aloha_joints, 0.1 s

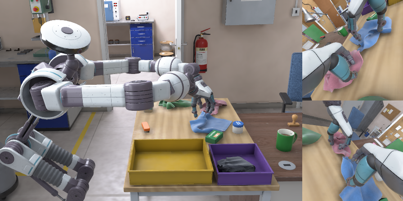R joints 134 25 -104 91 66 -48 50, 868 76 57, 8 4 -100, 87 49 9, 71, tips 21 12 153, 30 104 155, 5 104 155. L joints 114 47 -77 80 91 -56 -17, 905 235 21, 2 0 -100, -70 72 -2, 27, tips 23 -35 152, 30 -84 154, 6 -82 152. Torso joints 280. Base. Camera 621 -1490 757, -3 93 -37, 100 2 -3
[1.992, 0.822, -1.342, 1.400, 1.587, -0.976, -0.291, 0.23, 0.023, -0.035, 0.152, 0.030, -0.084, 0.154, 0.006, -0.082, 0.152, 2.342, 0.437, -1.812, 1.588, 1.149, -0.841, 0.869, 0.60, 0.021, 0.012, 0.153, 0.030, 0.104, 0.155, 0.005, 0.104, 0.155, 0.280, 0.000, 0.000, 0.000]

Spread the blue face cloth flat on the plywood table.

[1.977, 0.814, -1.351, 1.377, 1.588, -0.975, -0.304, 0.26, 0.021, -0.033, 0.153, 0.030, -0.086, 0.154, 0.006, -0.084, 0.154, 2.319, 0.429, -1.821, 1.577, 1.121, -0.824, 0.882, 0.60, 0.021, 0.012, 0.153, 0.030, 0.103, 0.155, 0.005, 0.104, 0.155, 0.281, 0.000, 0.000, 0.000]
